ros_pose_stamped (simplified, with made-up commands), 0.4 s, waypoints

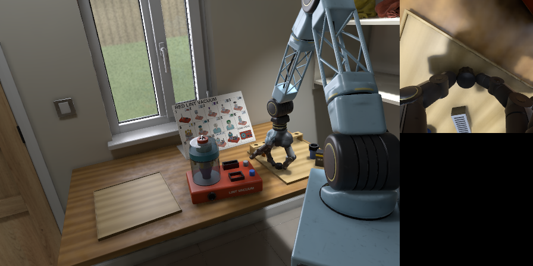R 336 -468 32, 1 0 -100, 97 -26 1, 31, tips 0 -28 176, 30 124 157, 0 25 178, -30 119 162. Base. Camera 119 649 699, 44 -80 -40, -89 -44 -10
pose: {position: {x: 0.3360, y: -0.4676, z: 0.0317}, orientation: {x: 0.794, y: 0.608, z: 0.001, w: 0.003}}
gripper: {position: 0.0305}
thumb: {thumb_x: 0.0000, thumb_y: -0.0284, thumb_z: 0.1757}
index: {index_x: 0.0303, index_y: 0.1245, index_z: 0.1571}
middle: {middle_x: 0.0000, middle_y: 0.0255, middle_z: 0.1779}
ring: {ring_x: -0.0303, ring_y: 0.1192, ring_z: 0.1618}
base: {forward: 0.0000, left: 0.0000, turn_left: 0.000}

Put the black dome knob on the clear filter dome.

pose: {position: {x: 0.3360, y: -0.4677, z: 0.0332}, orientation: {x: 0.794, y: 0.608, z: 0.002, w: 0.004}}
gripper: {position: 0.0119}
thumb: {thumb_x: 0.0000, thumb_y: -0.0131, thumb_z: 0.1703}
index: {index_x: 0.0303, index_y: 0.1123, index_z: 0.1666}
middle: {middle_x: 0.0000, middle_y: 0.0039, middle_z: 0.1700}
ring: {ring_x: -0.0303, ring_y: 0.1105, ring_z: 0.1680}
base: {forward: 0.0001, left: 0.0000, turn_left: 0.000}
